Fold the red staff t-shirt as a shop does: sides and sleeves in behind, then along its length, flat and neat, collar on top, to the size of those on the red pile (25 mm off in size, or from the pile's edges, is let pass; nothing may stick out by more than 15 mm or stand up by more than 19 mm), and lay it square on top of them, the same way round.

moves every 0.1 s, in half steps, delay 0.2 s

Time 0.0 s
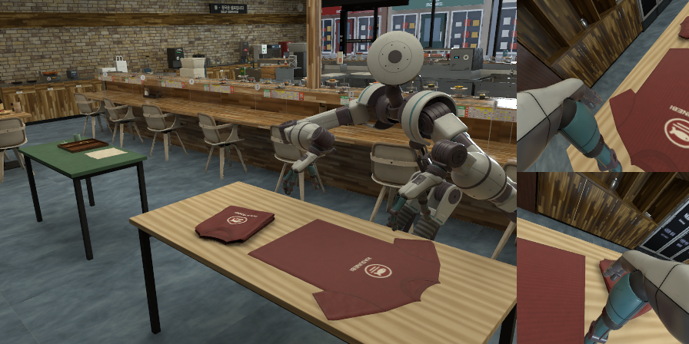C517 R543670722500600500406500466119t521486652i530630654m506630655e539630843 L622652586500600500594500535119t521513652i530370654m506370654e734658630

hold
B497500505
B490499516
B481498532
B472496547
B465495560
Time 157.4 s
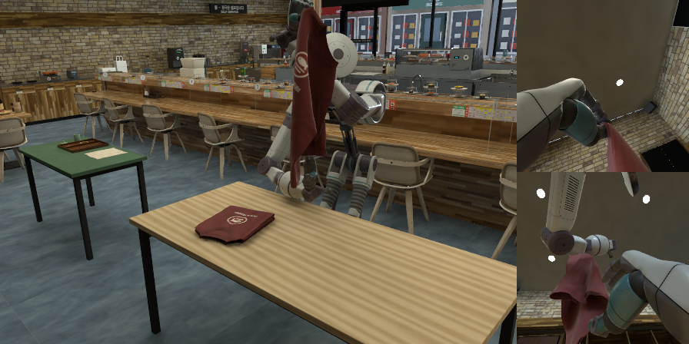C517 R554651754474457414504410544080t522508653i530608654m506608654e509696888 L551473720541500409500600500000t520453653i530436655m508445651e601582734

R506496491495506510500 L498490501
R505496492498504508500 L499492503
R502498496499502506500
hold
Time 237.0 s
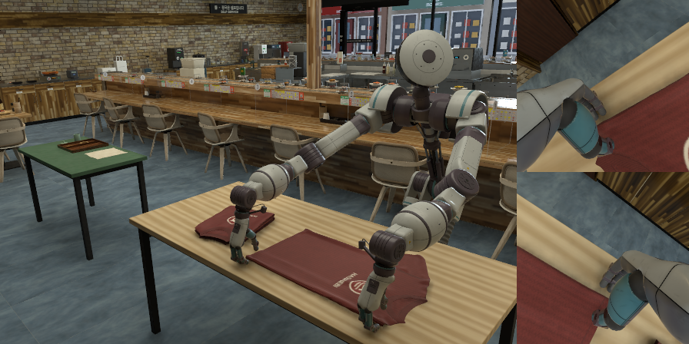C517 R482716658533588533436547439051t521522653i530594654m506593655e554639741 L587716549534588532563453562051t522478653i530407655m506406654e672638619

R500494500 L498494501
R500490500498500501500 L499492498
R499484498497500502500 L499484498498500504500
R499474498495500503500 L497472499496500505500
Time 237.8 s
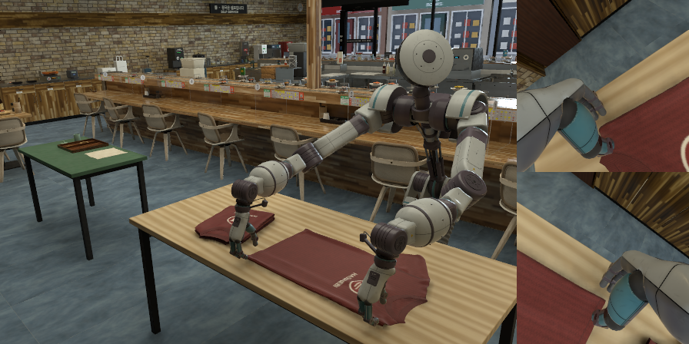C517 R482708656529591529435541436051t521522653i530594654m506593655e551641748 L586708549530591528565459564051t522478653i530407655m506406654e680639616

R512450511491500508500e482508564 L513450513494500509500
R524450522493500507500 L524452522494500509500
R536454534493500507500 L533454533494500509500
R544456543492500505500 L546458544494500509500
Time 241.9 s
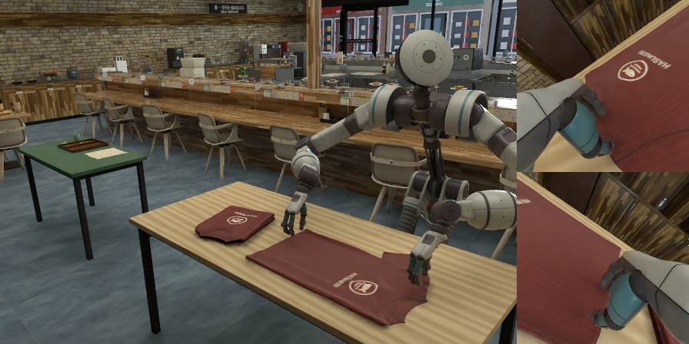C517 R534715706501600500428500430051t521522653i530594654m506593655e562655840 L639715598500600500572500570051t522478653i530407655m506406654e774653623

R500520500 L501520502
R500514500 L500514500
R500508500 L499510498
R500504500
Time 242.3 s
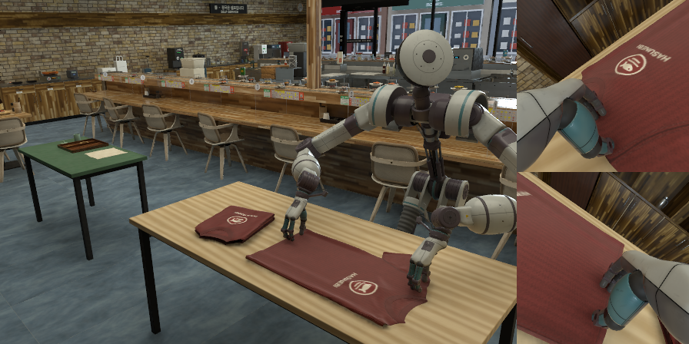C517 R535720706501600500428500430051t521522653i530594654m506593655e564657840 L639720599500600500572500570051t522478653i530407655m506406654e774655624

L500506500i500499500
R500504500i500499500 Lt499499500
Rm500501500
Rt500502500m500498500 Li500500501m500501500
Rt500505500i500496500m500495500 Lt500495500i500504500m500504500
hold
Rt500505500i500496500m500495500 Li500505500m500504500
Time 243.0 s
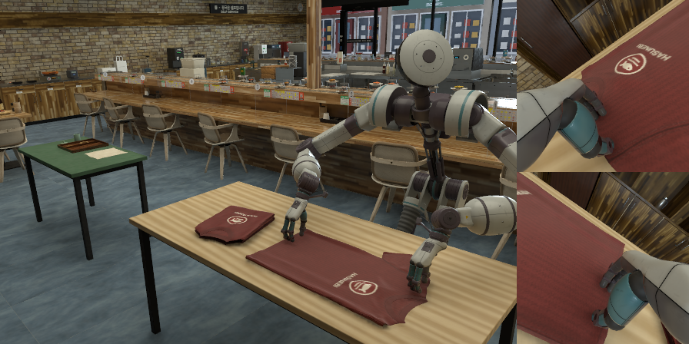C517 R535720706500600499428500430049t521523653i530593654m506592654e564657840 L639720598500600499572501570049t521477653i530408655m506407654e774655624

Rt500504500i500496500m500495500 Lt500496500i500504500m500504500
Rt500504500i500496500m500495500 Lt500496500i500504500m500504500
Rt500504500i500496500m500495500 Lt500496500i500505500m500504500
Rt500504500i500496500m500495500 Lt500496500i500505500m500504500
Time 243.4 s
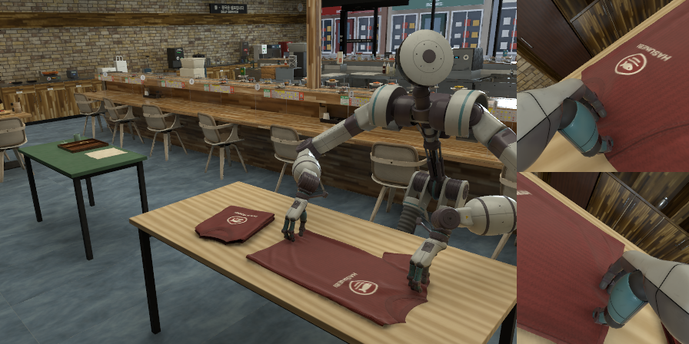C517 R535720705500600499428500430038t521528653i529588654m506586655e564657840 L639720598500600499572501570040t521473653i530412655m506413654e774655624

Rt500504500i500496500m500495500 Lt500496500i500505500m500504500
Rt500505500i500496500m500495500 Lt500495500i500505500m500504500
Rt500505500i500496500m500495500 Lt500495500i500505500m500504500
Rt500505500i500496500m500495500 Lt500495500i500506500m500504500
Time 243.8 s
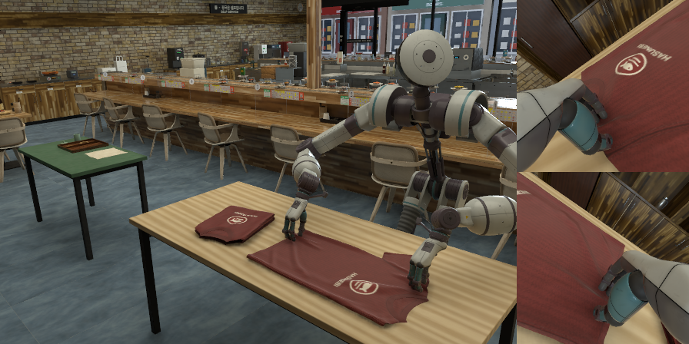C517 R535720705500600499428500430029t521532653i529583654m506580655e564657840 L639720598500600499572501570031t521469653i530417655m506417654e774655624

Rt500505500i500495500m500495500 Lt500495500i500506500m500505500
Rt500505500i500495500m500494500 Lt500495500i500506500m500505500
Rt500505500i500495500m500494500 Lt500495500i500507500m500505500
Rt500506500i500495500m500494500 Lt500495500i500507500m500505500
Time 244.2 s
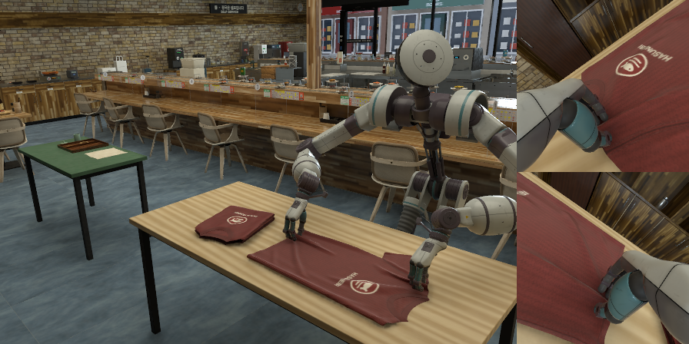C517 R535720705500600499428500430017t521538654i529577655m506574655e564657840 L639720598499600499572501570019t522463653i530423655m506424654e774655624

Rt500506500i500495500m500494500 Lt500495500i500507499m500505500
Rt500506500i500495500m500494500 Lt500495500i500508499m500505500
Rt500507499i500495500m500494499 Lt499494499i500507499m500505500
Rt500507499i500494500m500494499 Lt499494500i500506500m500505500
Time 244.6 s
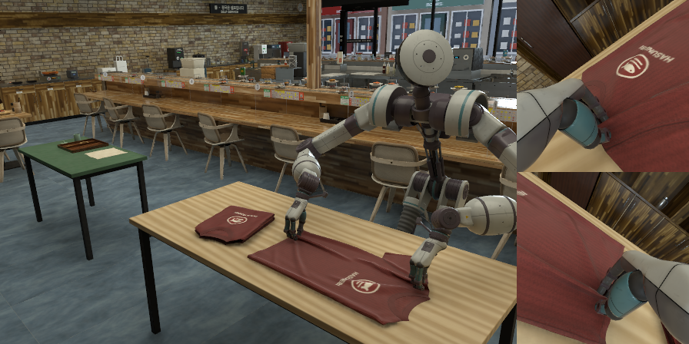C517 R535720705500600499428500430006t522543654i529572655m506567655e564657840 L639720598499600499572501570008t522458654i530430655m506429654e774655624

Rt500507499i500494499 Lt500494500i500506500m500505500
Rt500502499i500493499 Lt500498499i500501499m500506499
Ri500493499m500498499 Li500500499m500506499
Ri500493499 Lt500486496i499509497m500504498
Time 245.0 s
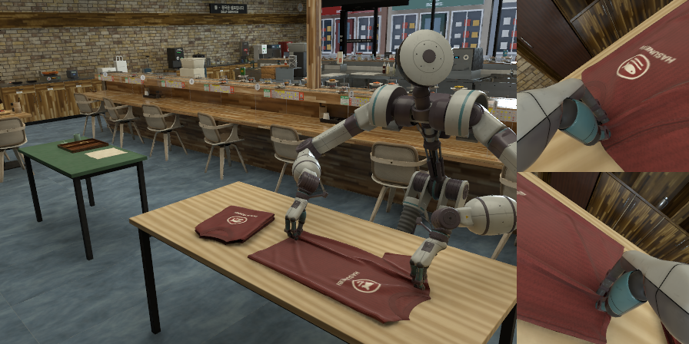C517 R535720705500600499428500430000t522546654i529568655m506563655e564657840 L639720598500600499572501570002t522456655i530434656m506433655e774655624

Rt501517495i500491496m500495497 Lt502471491i499517493m501506496
Rt503531489i499484492m501490495 Lt504459484i499524489m501510494
Rt505541482i499477488m501487493 Lt505457481i498528487m501512493
hold
